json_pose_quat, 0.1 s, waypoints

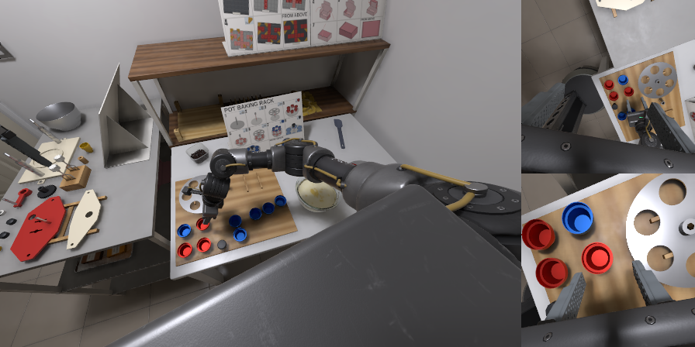R 465 40 845, 12 36 -93, 95 -31 1, 63. L 460 301 1242, 0 0 -100, 72 -69 0, 110. Base. Head -26 54. Camera 116 -31 1511, 53 -25 -81, -43 -90 0
{"right": {"position": [0.465, 0.040, 0.845], "rotation": [0.110, -0.793, -0.579, -0.158], "gripper": 0.063}, "left": {"position": [0.460, 0.301, 1.242], "rotation": [0.000, 0.921, 0.391, 0.002], "gripper": 0.110}, "base": [0.000, 0.000, 0.000], "head": [-0.449, 0.948]}

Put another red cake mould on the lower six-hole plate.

{"right": {"position": [0.456, 0.069, 0.826], "rotation": [0.110, -0.781, -0.597, -0.144]}, "left": {"position": [0.460, 0.300, 1.242], "rotation": [0.002, 0.922, 0.386, 0.000]}, "head": [-0.447, 0.939]}
